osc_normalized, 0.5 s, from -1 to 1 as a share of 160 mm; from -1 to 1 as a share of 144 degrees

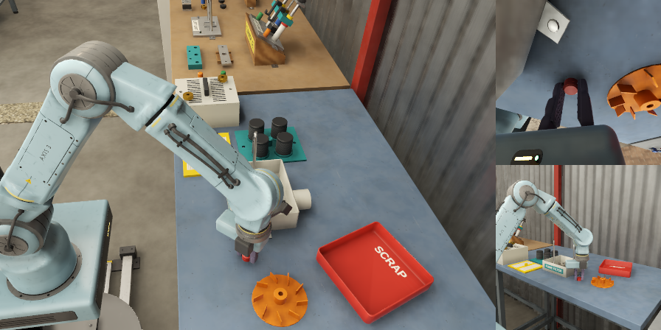R 538 -118 15, 0 1 -100, 75 -66 -1, 21. Base. Camera 437 -581 715, 13 72 -68, 99 -15 3

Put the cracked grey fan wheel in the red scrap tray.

[0.003, -0.002, 0.002, 0.000, 0.000, 0.000, 0.01, 0.000, 0.000, 0.000]
